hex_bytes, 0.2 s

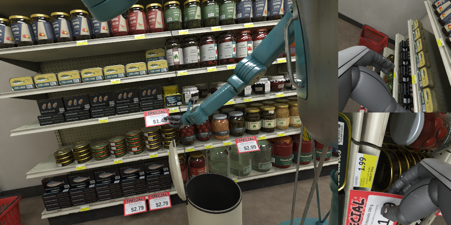R -44 247 866, -91 -11 40, 17 77 61, 15, tips 16 31 124, 21 62 126, 4 61 126. L -73 -240 609, -12 32 94, 87 -42 26, 96, tips 15 12 123, 21 -106 124, 4 -106 125. Camera 872, -3 23 97, 99 12 0

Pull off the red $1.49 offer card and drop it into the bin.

800800800800800800EF97F48267FC7FD7B07F88007B87F4800800800800800800000800800800800800800800800800
